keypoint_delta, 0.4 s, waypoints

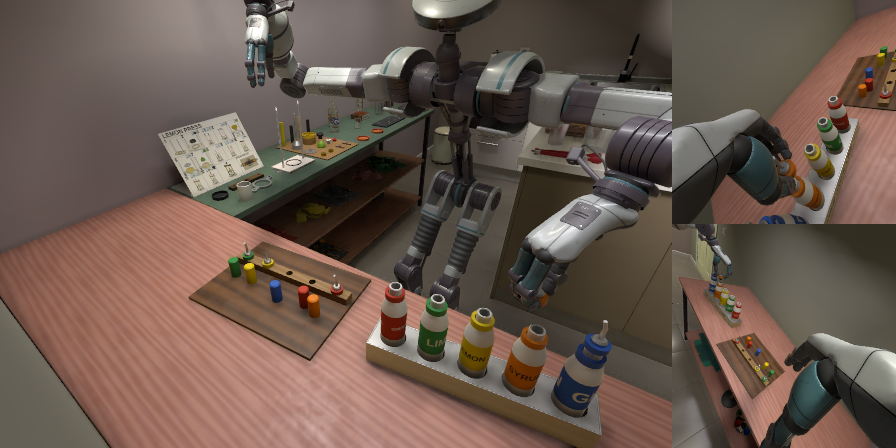R -228 161 1161, 0 100 0, -11 0 -99, 119, tips 21 -14 152, 30 130 154, 6 130 155. L 315 401 426, 0 100 0, 90 0 44, 26, tips 22 -35 153, 34 -82 155, 9 -81 154. Base. Camera 677, -2 52 85, 100 4 0

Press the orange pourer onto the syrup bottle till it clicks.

R499500500501500500501501500t500500500i500500500 L509522482486500494513500506t501489497i499506498m500505498 B500500500
